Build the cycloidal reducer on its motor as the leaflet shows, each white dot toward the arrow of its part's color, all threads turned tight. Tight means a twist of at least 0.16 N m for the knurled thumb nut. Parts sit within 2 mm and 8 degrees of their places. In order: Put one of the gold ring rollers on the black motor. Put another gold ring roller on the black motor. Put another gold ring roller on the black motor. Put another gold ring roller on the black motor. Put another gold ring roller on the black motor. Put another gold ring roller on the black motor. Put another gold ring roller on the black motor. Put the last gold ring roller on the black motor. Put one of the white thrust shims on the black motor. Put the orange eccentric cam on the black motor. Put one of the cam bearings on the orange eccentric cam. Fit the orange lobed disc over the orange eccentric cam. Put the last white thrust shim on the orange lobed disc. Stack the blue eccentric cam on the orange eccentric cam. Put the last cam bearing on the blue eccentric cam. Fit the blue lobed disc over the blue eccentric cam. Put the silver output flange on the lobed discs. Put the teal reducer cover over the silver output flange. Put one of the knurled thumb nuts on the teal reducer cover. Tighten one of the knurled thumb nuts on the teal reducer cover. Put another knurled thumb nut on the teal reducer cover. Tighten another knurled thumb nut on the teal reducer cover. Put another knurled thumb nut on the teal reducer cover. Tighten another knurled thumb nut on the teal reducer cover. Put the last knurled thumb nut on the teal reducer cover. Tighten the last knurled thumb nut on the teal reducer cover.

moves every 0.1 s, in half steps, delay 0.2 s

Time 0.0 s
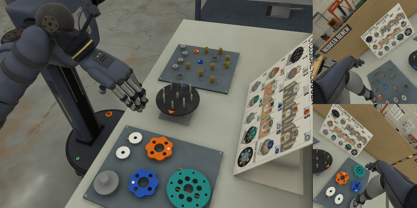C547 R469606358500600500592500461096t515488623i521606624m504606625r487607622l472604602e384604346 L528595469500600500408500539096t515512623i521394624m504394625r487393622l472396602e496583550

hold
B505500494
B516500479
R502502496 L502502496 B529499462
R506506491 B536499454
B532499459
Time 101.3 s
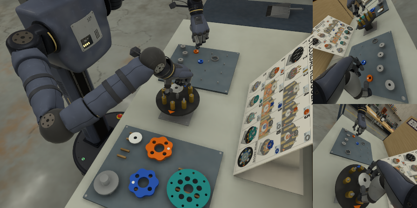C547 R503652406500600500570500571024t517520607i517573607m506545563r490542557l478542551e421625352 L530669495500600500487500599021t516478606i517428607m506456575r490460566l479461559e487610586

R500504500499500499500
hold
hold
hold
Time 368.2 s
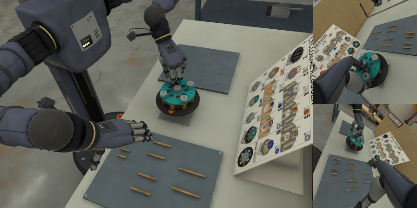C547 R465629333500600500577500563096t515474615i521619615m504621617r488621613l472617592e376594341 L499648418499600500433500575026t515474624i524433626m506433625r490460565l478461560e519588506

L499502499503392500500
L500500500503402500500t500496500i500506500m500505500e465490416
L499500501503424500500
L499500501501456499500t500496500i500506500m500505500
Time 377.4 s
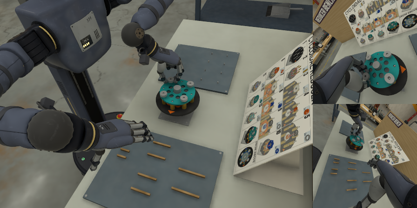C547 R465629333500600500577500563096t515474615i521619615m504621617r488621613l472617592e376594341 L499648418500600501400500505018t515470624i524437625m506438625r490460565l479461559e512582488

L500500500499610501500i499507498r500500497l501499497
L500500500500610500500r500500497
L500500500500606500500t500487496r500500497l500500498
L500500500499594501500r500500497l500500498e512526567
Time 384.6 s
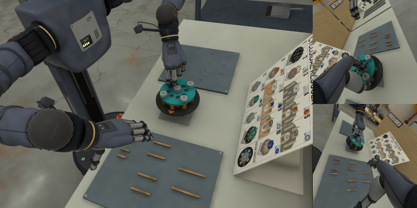C547 R465629333500600500578500563096t515474615i521619615m504621617r488621613l472617592e376594341 L498648418500600500473500596026t513474625i524432626m506434625r490458558l478459552e520590516

L500498497500394500500m500499501r500500502e480472408
L506498500501390499500l500501502
L501500501501392499500t501500500i499500500r500500502e468486398
L500502500501394499500t502496500i499504500m500502500r500502507l501502506
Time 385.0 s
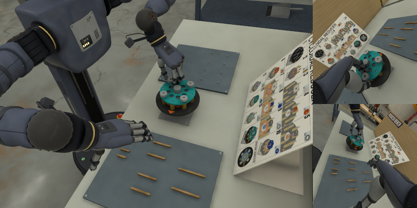C547 R465629333500600500578500563096t515474615i521619615m504621617r488621613l472617592e376594341 L499648418500600500415500553026t513474625i524432626m506434625r490458559l478459553e516585499

L497500500503410500500t502494500i500506500m500505500r500502506e468496424
L497500500501434501500t501499500i500506500m500505500e469480447
L499500501501472501500i500506500m500505500
L499500501501512501500t501495499i500502499m500502499
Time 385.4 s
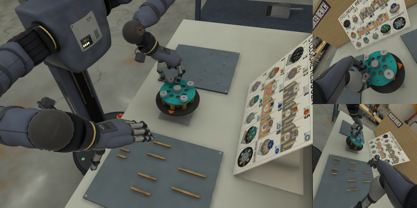C547 R465629333500600500577500563096t515474615i521619615m504621617r488621613l472617592e376594341 L499648418500600500401500486020t514471625i524437626m506436626r490460566l479461559e510583483

L499500501501554501500t501489497i499504498m500504497r500500498l500499499e513488539
L499500501500588500500t502485496i499505498m500505497r500500497l501500497
L499500501500606500500t501486496i499506498m500506498l501500497
L500500503499610501500m500506498r500500497l501500497
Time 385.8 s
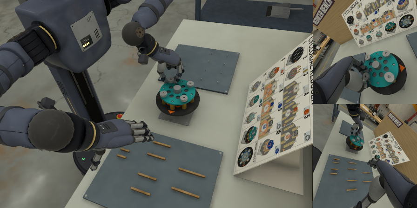C547 R465629333500600500577500563096t515474615i521619615m504621617r488621613l472617592e376594341 L499648418500600501400500505018t515470624i524438625m506437625r490459565l479461559e512581490

L501500501499610501500t500488497r500500497l500500497
L500500500499610501500
L500500500499602501500t499488497r500500497l500500498
L500498500499590501500e510524556
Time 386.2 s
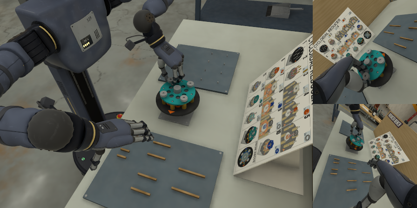C547 R465629333500600500577500563096t515474615i521619615m504621617r488621613l472617592e376594341 L499648418500600501434499575017t516470624i524438625m506437625r490460561l479461555e519586510

L500500500499584501500r500499497l500499498
L500500500499580501500
L500498500499578501500
L500498500499580501500r499499499l500499499e510576491
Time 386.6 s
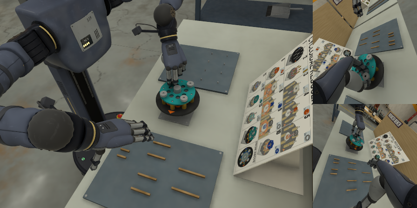C547 R465629333500600500578500563096t515474615i521619615m504621617r488621613l472617592e376594341 L499648418500600501495499600017t515469624i524439625m506437625r490459558l479460552e520592519

L500500500500588500500e509602468
L500500500500596500500
L500500500500602500500t499487496r500499499l500499499
L500500500500604500500t499491497i499504498m500505498l500499500
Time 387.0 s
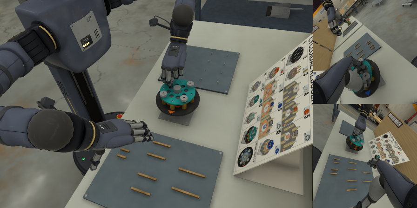C547 R465629333500600500578500563096t515474615i521619615m504621617r488621613l472617592e376594341 L499648418500600501554499584017t515469624i524439625m506437625r490458557l478459551e522608513

L500498500499586501500t500497499i500501499m500502499
L500498500500558500500t500501500i500499500m500499500r500501501l500501501
L500500500501512499500t500502500i500498500m500498500e498492491
L499500501501466499500t499503500i500497500m500496500
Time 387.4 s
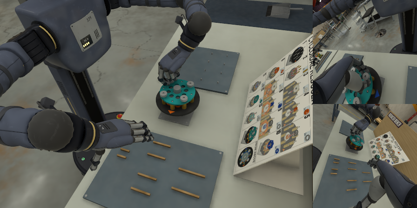C547 R465629333500600500577500563096t515474615i521619615m504621617r488621613l472617592e376594341 L499648418499600500595501533018t516471624i524438625m506437625r490458556l478458551e519612498

L500500503501428499500t499503500i500496500m500496500
L501500501500406500500m500498500
L501500501499400499500t500501500r500500502l501501502e508472576
L500500500499404499500l501501504
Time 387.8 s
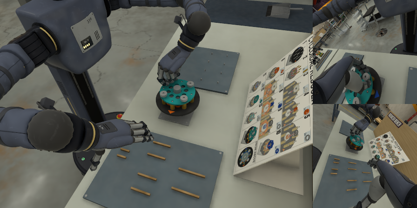C547 R465629333500600500577500563096t515474615i521619615m504621617r488621613l472617592e376595341 L499648418500600501580499560026t515474625i524434625m506433625r490459557l478459552e521610509

L497500500497408500500r500501506l501501503
L497500500497412500500r500501504
L500500500500414500500t500499500r500501504l500500502
L500500500500414500500e498478486
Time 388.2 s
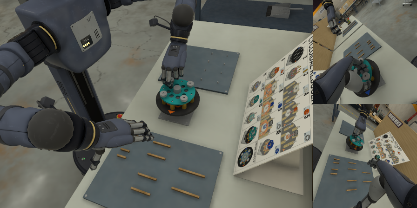C547 R465629333500600500577500563096t515474615i521619615m504621617r488621613l472617592e376595341 L499648418500600501522499597027t515474624i524433625m506433625r490460562l478461555e522602519

L501500499500410500500r500500502
L503500497500404500500m500498501l501500502
L501500499500396500500m500498500
L499500499500392500500m500499500r500500501e485476411
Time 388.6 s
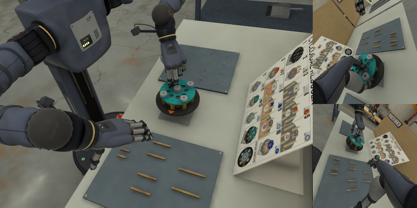C547 R465629333500600500578500563096t515474615i521619615m504621617r488621613l472617592e376594341 L499648418500600501459499591025t515473624i524433625m506433625r490460565l478461557e521598513

L499500499501392499500l500500501
L500500500501392499500e469476399
L499500501503394500500t500497500i500501500m500502500l500500501e456448403
L499500501504412499500t500495500i500504500m500505500e452432422
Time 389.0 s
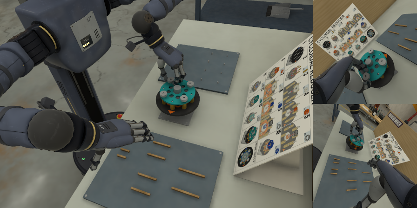C547 R465629333500600500577500563096t515474615i521619615m504621617r488621613l472617592e376594341 L499648418499600499406500535026t515473624i524433625m506432625r490460566l479461559e517594494

L499498501504434499500t500495500e457442442
L500500500501460499500t501500500i500504500m500505500e473466470
L503500500500484500500i499499500m500505500
L501500501t501495499i499500500m500502499
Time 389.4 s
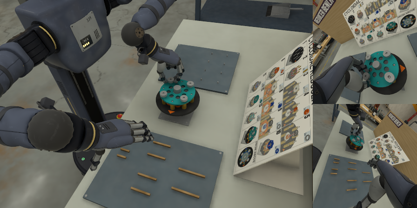C547 R465629333500600500577500563096t515474615i521619615m504621617r488621613l472617592e376594341 L499648418500600500402500478020t514471625i524436625m506436626r490460566l479461559e509582482

Lt501488497i499503499m500502498r500499498l500500498
Lt501483495i499506498m500504497r500500497l501500497
L500500500500512500500r500500497
L501500501500526500500t501486496m500506498r500500497l501499497
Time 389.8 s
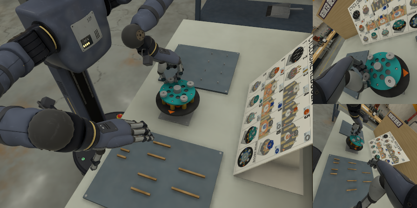C547 R465629333500600500577500563096t515474615i521619615m504621617r488621613l472617592e376594341 L499648418500600500403500475019t515470624i523437625m506437625r490460565l478461558e508582481

L501500501500556500500r500500497
L503500500500588500500r500500497l500500498e527492570
L501500501500606503500r500500497l500500498
L501500501499610501500e534510601
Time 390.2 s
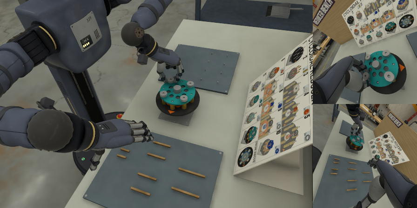C547 R465629333500600500577500563096t515474615i521619615m504621617r488621613l472617592e376594341 L499648418500600501400500505018t515470624i523437625m506437625r490460561l479460555e512581490

L500500500499610501500r500499497l500499498
L500500500499610501500
L500500500499600501500e512518577
L500500500499588501500r499499499l500499499
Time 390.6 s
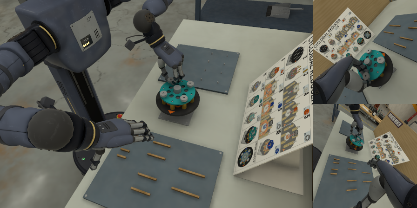C547 R465629333500600500577500563096t515474615i521619615m504621617r488621613l472617592e376594341 L499648418500600501434499576018t515470624i523437625m506437625r490459558l479459552e518585510

L499498499499580501500
L499500499499576501500
L499500499499576501500t500487497r500498499
L499498499499578501500e512568492
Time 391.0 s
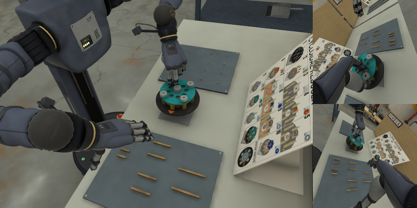C547 R465629333500600500577500563096t515474615i521619615m504621617r488621613l472617592e376594341 L499648418500600501493499600018t515469624i523437625m506437625r490458556l478458551e520590519

L499500499500586500500e512596471
L500500500500594500500
L499500501500600500500
L497500500500604500500t500489497i500505499m500505498
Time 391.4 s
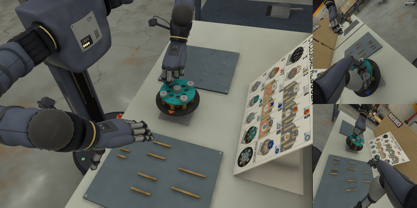C547 R465629333500600500578500563096t515474615i521619615m504621617r488621613l472617592e376594341 L499648418500600501551500586018t515470625i523437625m506437625r490457556l478458551e522605514

L497500500500592500500t500496499i500502500m500502499
L497500500500566500500t500501500i500499500m500499500
L497500503500522500500t500502500i500498500m500498500
L499500501501476499500t500502500i500496500m500497500
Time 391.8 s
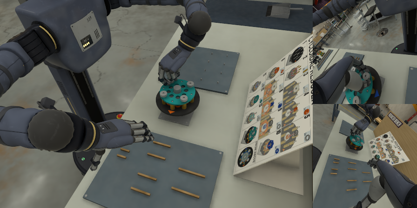C547 R465629333500600500578500563096t515474615i521619615m504621617r488621613l472617592e376594341 L499648418500600500594500534019t515470625i524437625m506437625r490457556l478458551e520610499

L501500501501436499500t500501500i500498500m500497500e512486559
L501500501501408499500i500501500
L500500503500400500500t500501500
L499500501499402499500i500501500m500499500r500502502l500501502e503456567
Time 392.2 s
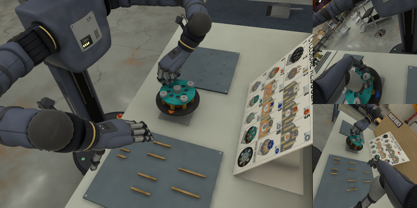C547 R465629333500600500577500563096t515474615i521619615m504621617r488621613l472617592e376595341 L499648418500600501577499564025t515473625i523434625m506434625r490457556l478458551e521608508

L500500500499408499500i500499500r500501504l501502503
L500498500499416499500i500498500r500501503l501503503e495442531
L500500500499420501500t500500499r500501506l501502503
L500500500499420501500l500500505e490444495
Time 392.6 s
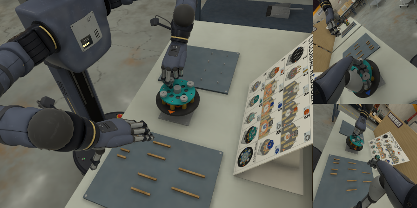C547 R465629333500600500578500563096t515474615i521619615m504621617r488621613l472617592e376594341 L499648418500600501526499596026t515474625i524435625m506433625r490458559l478460553e521598519

L500500500500420500500r500501505l500499503
L501500499501418499500r500500502l500500503
L501502499501408499500r500500501
L501500499500396500500r500500501e485470423
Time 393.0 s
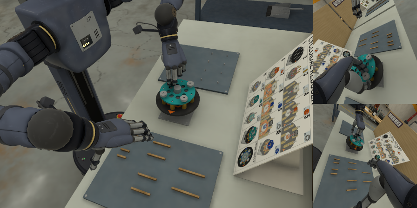C547 R465629333500600500578500563096t515474615i521619615m504621617r488621613l472617592e376594341 L499648418500600500469500595026t515474624i524433625m507434625r490460564l478461558e520589515

L499498499500392500500
L499498499501392499500
L499500499501392499500e468486400
L499502501503398500500t500496500i500504500m500505500
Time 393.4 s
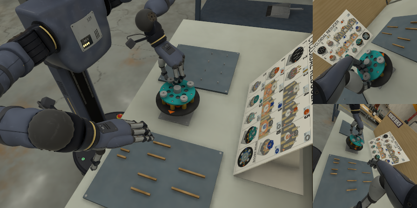C547 R465629333500600500577500563096t515474615i521619615m504621617r488621613l472617592e376594341 L499648418499600500412500548026t515474624i524433625m506433625r490460566l478461559e516584497

L499500501503418500500t500491500e467496427
L497500500503444500500t500496500i500504500m500505500e472482453
L499498501501484499500t500502500i500504500m500505500
L500500503500524500500t502497499i500501500m500502499
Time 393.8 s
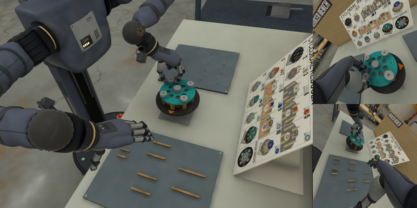C547 R465629333500600500577500563096t515474615i521619615m504621617r488621613l472617592e376594341 L499648418500600500401500484020t514471625i524436625m506437625r490460566l478461559e509582483

L501502501501566501500t502491498i499502499m500503498r500500499l501499499
L499500501501594501500t501486496i499504498m499505497r500500497l501500497
L499500501500606500500t500486496i499506498l501500497
L500500500499610501500t500488497r500500497l501500497
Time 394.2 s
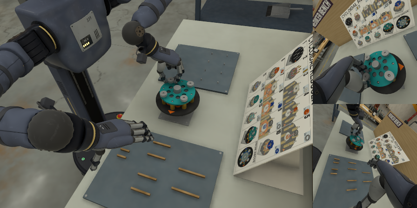C547 R465629333500600500577500563096t515474615i521619615m504621617r488621613l472617592e376594341 L499648418500600501401500511018t516470624i523437625m506438625r490460565l479461559e513581492

L500498500499610501500t499489497r500500497l501499497e528522604
L500498500499608501500
L500498500499598501500r500500497l500500498
L500498500499586501500l500500498
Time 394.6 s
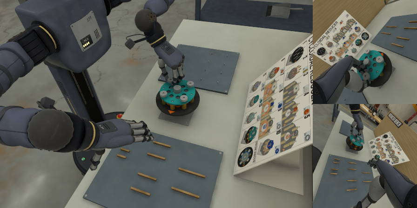C547 R465629333500600500577500563096t515474615i521619615m504621617r488621613l472617592e376594341 L499648418500600501439499579017t515469624i524437625m506438625r490460561l479460555e519586512

L500498500499582501500r500499497
L500498500499580501500
L500498500499578501500t499489497l500499499
L499498499500582500500e511582485
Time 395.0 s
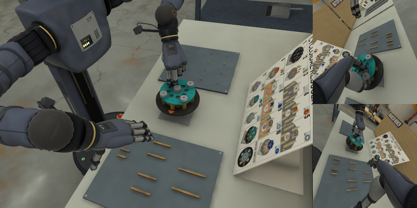C547 R465629333500600500578500563096t515474615i521619615m504621617r488621613l472617592e376594341 L499648418500600501499499600017t515469624i524437625m505438625r490459558l479460552e521593519

L500500500500590500500r499499499e508598464
L501500501500598500500
L500500500500604500500r500499499l500499499
L499500499500600500500t499493498i499504499m500503499
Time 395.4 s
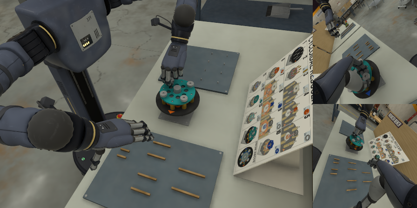C547 R465629333500600500578500563096t515474615i521619615m504621617r488621613l472617592e376594341 L499648418500600501558500581017t514469624i524437625m505438625r490458557l479459552e522609512

L499498499500580500500t500499500i500501500m500501500l500500501
L499498501500546500500t500501500i500499500m500499500r500501501l500501501
L499500501500498500500t500502500i500498500m500497500e501492501
L499500501501454499500t499502500i500497500m500497500
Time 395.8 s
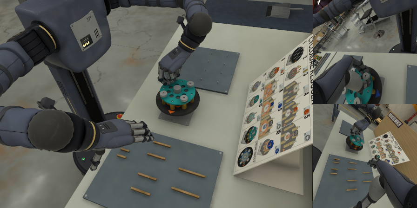C547 R465629333500600500577500563096t515474615i521619615m504621617r488621613l472617592e376594341 L499648418499600500595501530019t515471624i524437625m505438625r490458556l478459552e519612498

L500500503501420499500
L501500501500404497500i500499500
L501500501499402499500e507468574
L499500501497404500500m500499500r500500502l501500501e502446562
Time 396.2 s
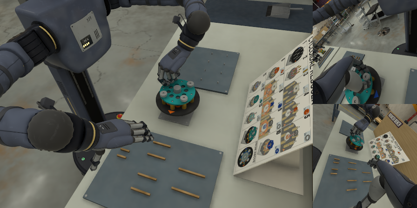C547 R465629333500600500577500563096t515474615i521619615m504621617r488621613l472617592e376594341 L499648418500600501577499564024t514473625i524434625m505435625r490459557l478459552e522609510

L499498501500410500500l501501502
L499498501500416500500i500499500m500499500l501501504
L499500499500418500500t501501500m501499500r500500502e494450502
L499500499497420500500l500501504
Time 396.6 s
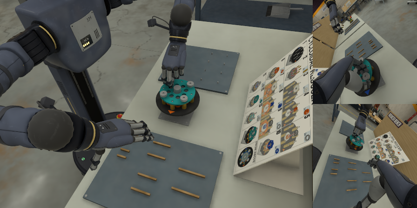C547 R465629333500600500578500563096t515474615i521619615m504621617r488621613l472617592e376594341 L499648418500600501511499599025t514473624i524434625m505434625r490459559l479460554e522599519

L501500499499420499500r500500502l500500502e493464471
L504502499500410500500m500498500r500500502l500500502
L501502499501400501500
L499500499500394500500r500500502l500500501e481472410
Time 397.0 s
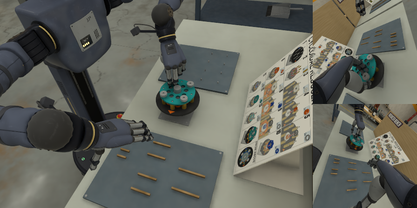C547 R465629333500600500578500563096t515474615i521619615m504621617r488621613l472617592e376594341 L499648418500600500460500592026t515474625i524433625m507433625r490459561l479461557e520591514

L499498499501392499500r500500502
L499500499501392499500e469486396
L499500499503392500500t500498500i500501500m500501500r500501503l501500501
L499500501503408500500t500495500i500504500m500504500e465486421
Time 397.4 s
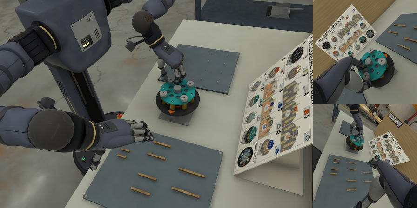C547 R465629333500600500577500563096t515474615i521619615m504621617r488621613l472617592e376594341 L499648418500600499404500528026t515474624i524433625m507432625r490459564l478461559e515587494

L497500503503432500500t500495500m500504500e464466444
L499500501501460499500t500499500i500504500m500504500e474468467
L500500500500484500500i500504500m500505500
Lt501497499i500501500m500501500
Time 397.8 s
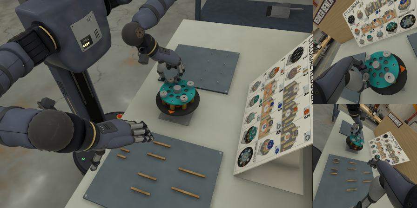C547 R465629333500600500577500563096t515474615i521619615m504621617r488621613l472617592e376594341 L499648418500600500402500478021t514471625i524436625m507436625r490460566l479461559e509582482

Lt501491498i499502499m500502499r500500498l500500499
Lt502485496i499504498m499504497r500500497l500500497
L499502501500510500500t502477492i498509497m499509496
L499504501500524500500t504468487i498514495m499514494r500500497l501500497
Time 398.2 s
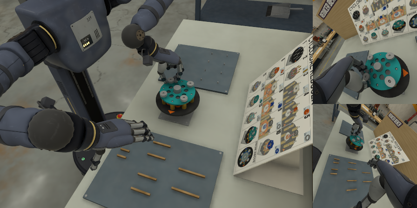C547 R465629333500600500577500563096t515474615i521619615m504621617r488621613l472617592e376594341 L499648418500600500403500475019t515471624i524438625m507437625r491460565l479461559e509582481

L501504501501548501500i498515495r500500497
L501504501501576501500m500514494l501499498e523494559
L503504500500592500500r499500497l500500498
L503504500500598500500t502471487l500500498
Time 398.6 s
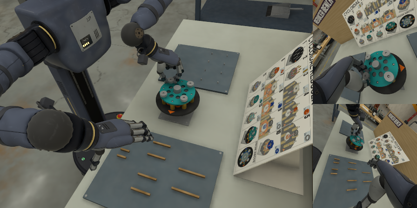C547 R465629333500600500577500563096t515474615i521619615m504621617r488621613l472617592e376594341 L499648418500600501400500501015t516468624i524438625m506438624r491460561l479461555e512581489

L500504500499598501500r500499497l500500498e529516590
L500504500499598501500
L500504500500596500500
L500504500501594501500t503470487r499499498l500499499e513522569
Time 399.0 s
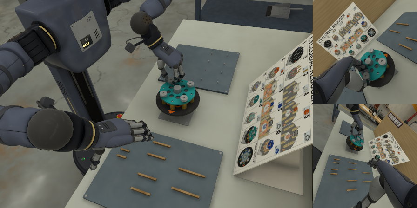C547 R465629333500600500577500563096t515474615i521619615m504621617r488621613l472617592e376594341 L499648418500600500424500566015t515468624i524438625m506438625r490460558l479460553e518584507

L500504500500588503500
L500504500499576501500
L499502499499562501500t500470487i497515494r500498499l500499499
L497502497499548501500
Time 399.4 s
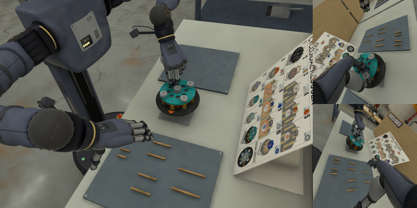C547 R465629333500600500577500563096t515474615i521619615m504621617r488621613l472617592e376594341 L499648418500600501480499598015t518468624i524438625m506438624r490459557l479459552e520588518

L497502497499540501500t496470487m499512494
L497502497500538500500
L497502497500538500500t493470487m500510496
L499502499500538500500e503520492
